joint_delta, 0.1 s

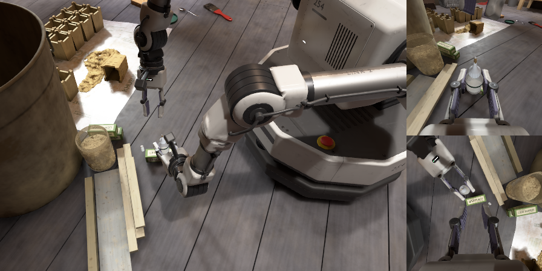R joints 129 -5 108 -115 21 65, 562 -157 241, 17 29 -94, 85 -53 -1, 31. L joints 93 -18 76 107 -65 17, 561 -105 138, 8 -93 -35, -100 -9 0, 29. Torso joints 6. Camera 681 457 880, -26 -57 -78, -91 41 1

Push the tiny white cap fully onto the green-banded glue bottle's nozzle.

R468577455378479570500 L500500500500500500491
